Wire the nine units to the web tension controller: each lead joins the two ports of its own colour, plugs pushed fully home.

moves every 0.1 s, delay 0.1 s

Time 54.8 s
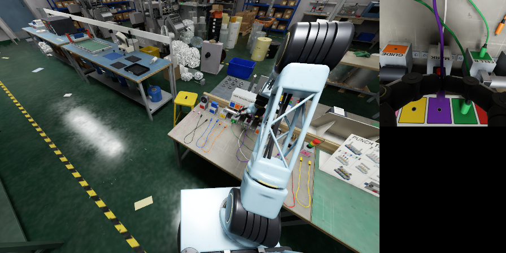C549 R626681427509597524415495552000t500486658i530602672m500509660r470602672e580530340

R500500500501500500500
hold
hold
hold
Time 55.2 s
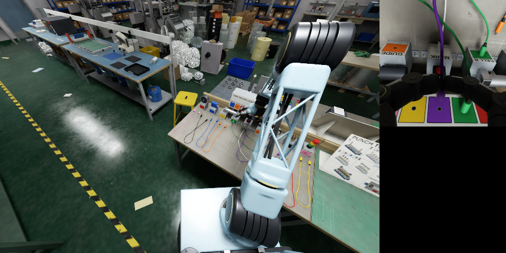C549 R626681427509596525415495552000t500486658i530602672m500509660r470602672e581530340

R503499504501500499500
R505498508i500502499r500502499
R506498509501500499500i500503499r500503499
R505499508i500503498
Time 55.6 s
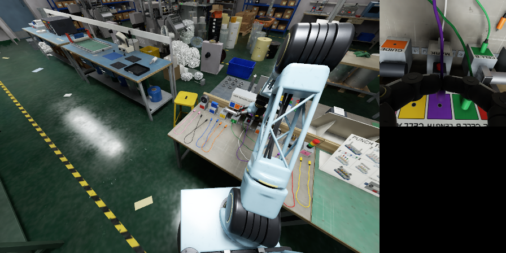C549 R627680430510596526415495552000t500486658i530603672m500509660r470603672e581530340

R504500506i500502499r500502499
R503500505i500502499r500501499
R503500504
R503500504
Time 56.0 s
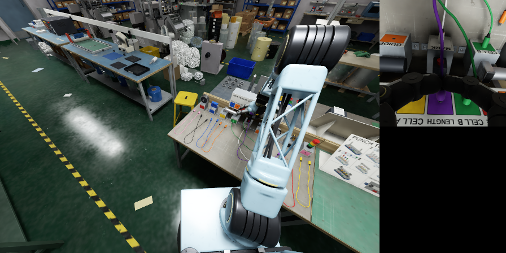C549 R629680432510596526415495552000t500486658i530606670m500509660r470606671e581532342

R502499505
R501499506
R502498507i500501500r500501499
R504498508t500504498m500494497
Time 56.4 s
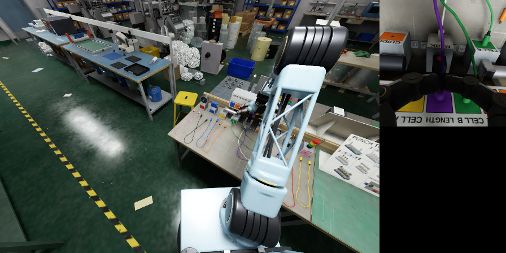C549 R629680434510596526415495552000t500486658i530607670m500509660r470606670e582533343

R506498508t500505497i500499500m500493496r500501500
R506498509i500501499m500492496
R504499507t500506496i500500499m500491495r500499501
Ri500499500
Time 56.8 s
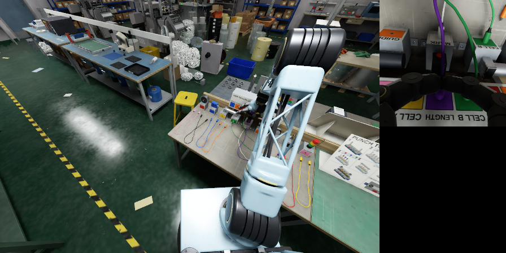C549 R630680435510596525415495552000t500486658i530607670m500509660r470608670e582534344

Rt500507496m500490494
Ri500498501m500489494r500499501
Ri500499501
R502498504t500504497i500504498m500494496r500504498
R501499502t500499498i500513492m500502498r500512491
R500499501t500495500i500518487m500508500r500517487
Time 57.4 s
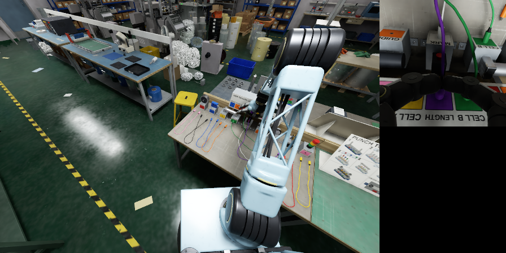C549 R630680435510596526415495552000t500486658i530608669m500509660r470608670e582534344

R500499500t500494500m500509501r500513490
R500499499t500494500r500509493
R500499498t500495500m500503500r500503497
R497493495t500499500
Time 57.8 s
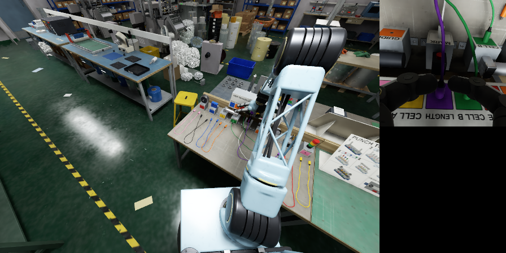C549 R630680435511596526415495552014t500480658i530624658m500517660r470624657e582533343

R495487489500501500500r500501499
R491486476500503500500
R490490464499505501500r500503497
R495494455499508501500r500504497
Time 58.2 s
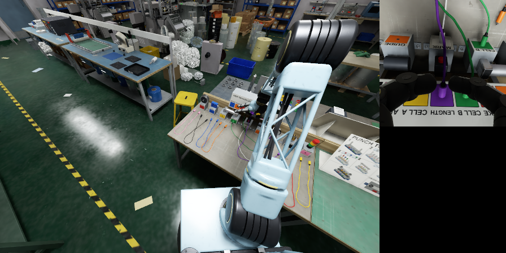C549 R627676428511596526416495554015t500480658i530624657m500518660r470622659e580529339

R504498451499509501500
R517503453499509501500r500503497e502490483
R528507457498508502500r500501499
R535510462498508501500
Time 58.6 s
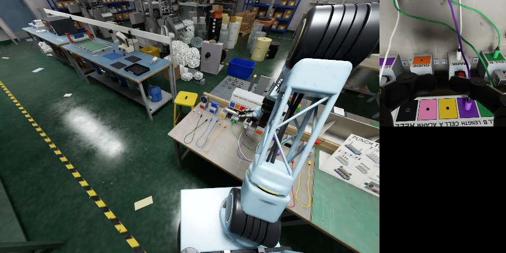C549 R633676406513596523425494565015t500480658i530624657m500518660r470625657e580521328

R539511464498508501500
R539511465499508501500
R539512465499508501500
R539511465499508501500
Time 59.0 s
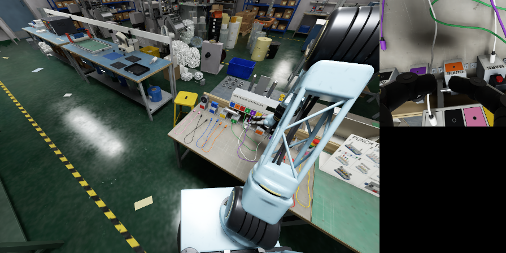C549 R647680393514597521432494573015t500480658i530624657m500518660r470625657e587522325

R538511465499508501500
R538511465499508500500
R538514466498508500500
R535522470498507501500
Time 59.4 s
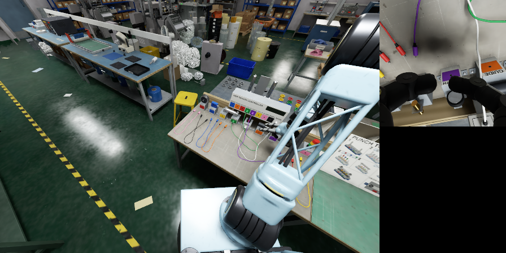C549 R664685378515597518441494581015t500480658i530624657m500518660r470625657e598524322

R531532476499506501500e531519507
R522540486500504500500e532525512
R513544495e532527512
R506537499e525523511
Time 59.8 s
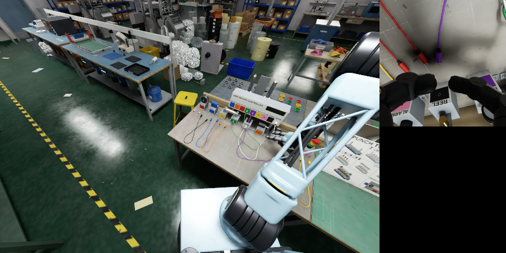C549 R676702369515598515447495585015t500480658i530624657m500518660r470625656e615535325

R503526501e517517508
R500512502e508508504
Re502503501
hold
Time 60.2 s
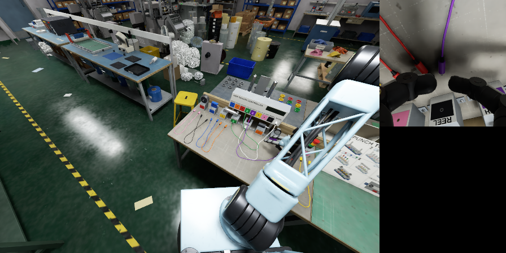C549 R676709370515598515447495585015t500480658i530624657m500518660r470625657e619539328

hold
R500506500500501500500
R500514500
R499524500500502500500
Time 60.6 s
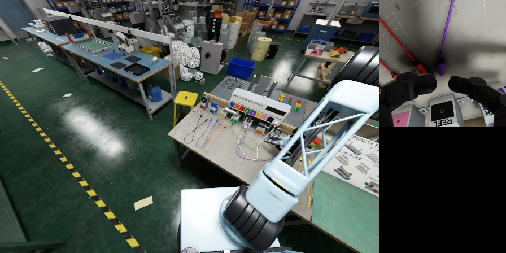C549 R676710370515598515448495585015t500480658i530624657m500518660r470625657e619540328

R499529500
R499528500500501500500
R500522500
R500515500
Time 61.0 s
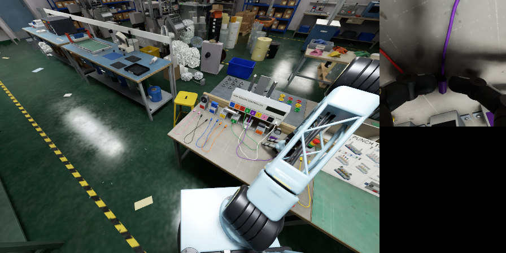C549 R676723370515598515450495586015t500480658i530624657m500518660r470625657e627549332

R499510500
R500505500
hold
Rt500500501
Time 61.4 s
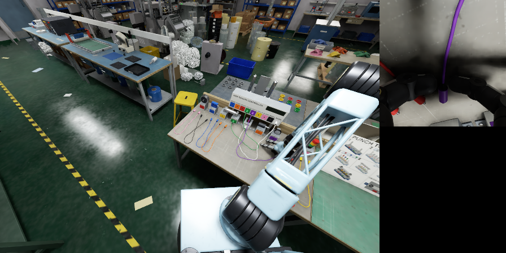C549 R676725370515598515449495586014t500481657i530624657m500518660r470625657e628551332

hold
Rt500500501m500498500
Rt500504501m500495500
hold
Rm500495500
Rt500503501m500495500
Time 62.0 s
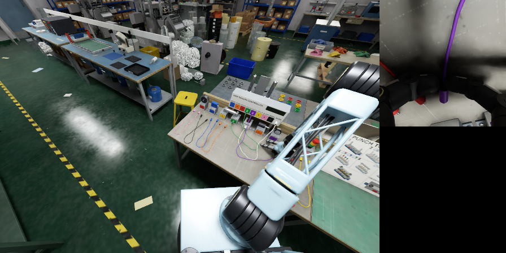C549 R676725370515598515449495586007t500484657i530624657m500513660r470625657e628551332

Rt500503501m500495500
Rt500503501m500495500
Rt500500501m500500501
Rt500501499i500499501m500496498r500498502
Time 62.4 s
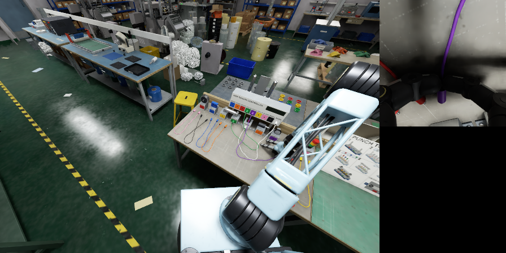C549 R676725370515598515449495586000t500486658i530624657m500509661r470625657e628551332

Rt500502499i500495504m500494497r500494505
R499500500i500494505r500493506
R496494498i500493505r500493506
R492486494i500492506r500493505
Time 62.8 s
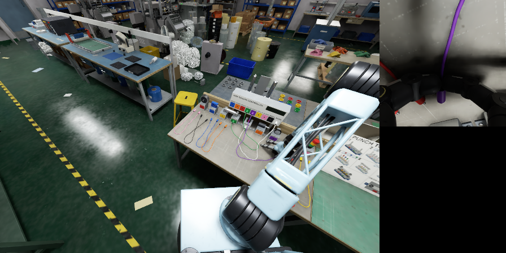C549 R676725369515598515449495586000t500486657i530620661m500509660r470619661e628550332

R490477484t500503499i500492506r500494505
R490472475i500492505r500494504
R490467472500497500500i500492505r500494504
R489461474500493500500t500504498i500492505m500494497r500496503
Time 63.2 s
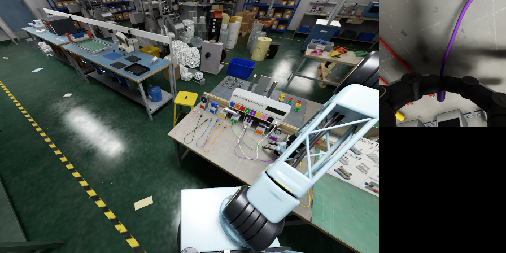C549 R671713361516598515448495585000t500486658i530609669m500508660r470611668e623539322

R488454483501488499500i500492505m500493496r500493504
R486451494501484499500t500505498i500492505m500492496
R483457505501481499500t500505497i500493504m500491495r500496502
R480467514501481499500t500506497i500495502m500490495r500495502
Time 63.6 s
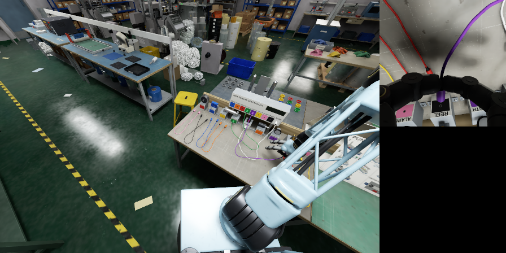C549 R666696357514597520433495574000t500486658i530601674m500508660r470604672e616527310

R480482522501481499500i500497501m500490494r500494503
R481497528501482499500i500497501r500494503
R490517533500488500500r500494503
R500531535500495500500
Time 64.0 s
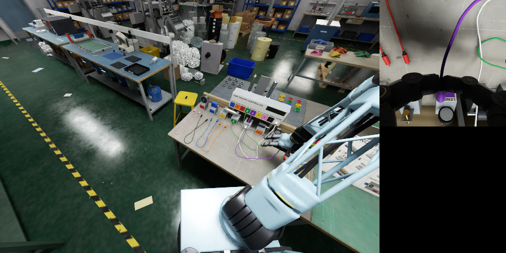C549 R658690366510596524416495554000t500486658i530596676m500508660r470598675e612522304

R509541532m500492495
R515543527501500500500m500491495
R518540525m500490494
R518535524t500506497
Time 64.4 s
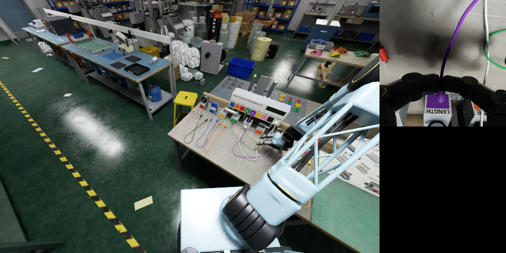C549 R662707379509597524415495552000t500486658i530595676m500508660r470595676e622535318

R515524522e513525521
R512513517e506516515
R507504509e502507508
R503501502t500505498i500499501m500493496r500499500
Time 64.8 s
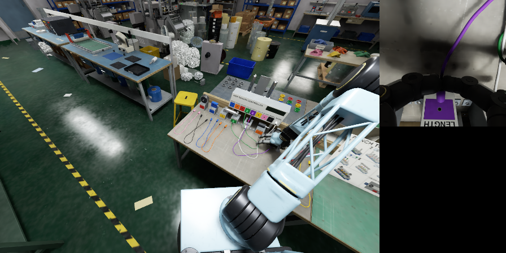C549 R668716388509597524415495552000t500486658i530595676m500508660r470595676e629546327

Rt500503499i500501500m500495498r500501499
Ri500503498r500504498
R500500501t500504498i500505498m500494497r500506497
R502499505499500501500t500505497i500502499m500492495r500502499
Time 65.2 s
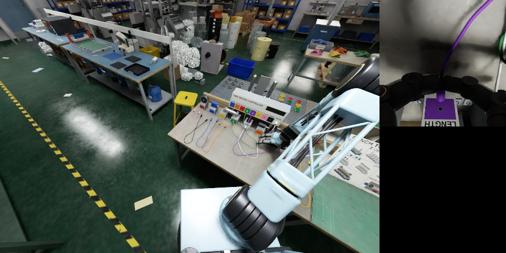C549 R668717388509596525415495552000t500486658i530597675m500508661r470597675e629547327

R505499510497499502500i500499501r500499501
R505499511i500497501r500497502
R505500509499500500500i500497501
R504500506i500497501r500497501
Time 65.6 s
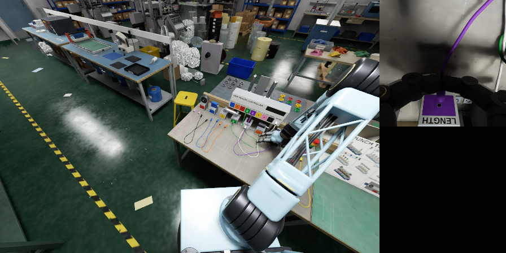C549 R671716392508597522415495552000t500486658i530596676m500508661r470597676e627549331

R503500505
R503499505
R502499505
R500499506
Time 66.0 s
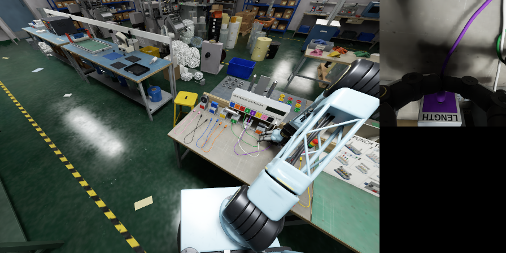C549 R671716394508597522415495552000t500486658i530595676m500508661r470594676e627549332

R500499507t500506496m500490494
R502498508t500507496m500489493
R504498509t500508495m500487492
R506498510t500509495m500486492
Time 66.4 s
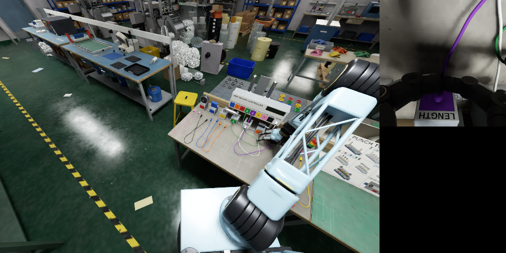C549 R671716396507597522415495552000t500486658i530595676m500508660r470594676e627550334

R507498510t500510494m500485491
R506498508t500508496i500502499m500489494r500502499
Rt500505497i500506497m500492496r500506497
Rt500506497i500508496r500509496
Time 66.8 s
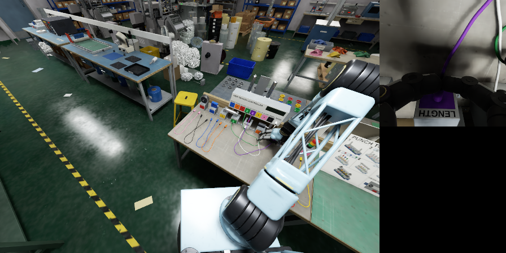C549 R672716396507597522415495552000t500486658i530596676m500508660r470595676e627551335

Ri500508496r500509496
Rt500504498i500509495m500495498r500508495
Ri500509495r500508495
Ri500508495m500494497r500507495
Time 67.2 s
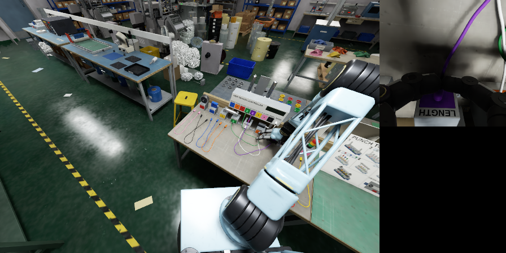C549 R672716397507597522415495552000t500485659i530606671m500508660r470605671e627551334

hold
Rt500506496i500501499m500492496r500502499
Ri500499501r500499501
R503499505t500505496i500500501m500493496r500500501
R501499503t500501498i500506496m500500498r500506496
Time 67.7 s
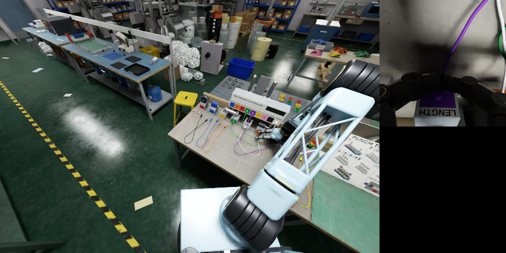C549 R672716397507597522415495552000t500485659i530611667m500508660r470611667e627551335

R500499501t500497499i500511491m500507500r500512491
R499500499t500495499i500507494m500510500r500511491
R498500499t500495499m500509501r500508493
hold
